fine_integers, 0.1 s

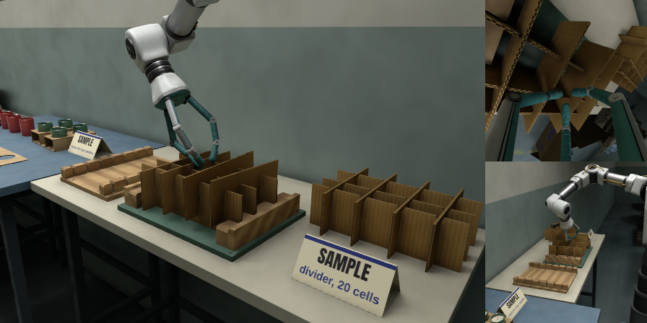R 500 -159 123, 3 -59 -80, 4 -80 59, 21, tips 0 -14 198, 16 9 199, -16 9 200. Camera -45 -765 380, 71 64 -30, 67 -74 1
49998,-15947,12304,25037,677,221,2078,0,-1401,19837,1551,884,19936,-1611,913,19958

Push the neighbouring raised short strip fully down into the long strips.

49999,-16061,10490,25026,692,227,2404,0,-2001,19937,1555,823,19978,-1607,901,19963
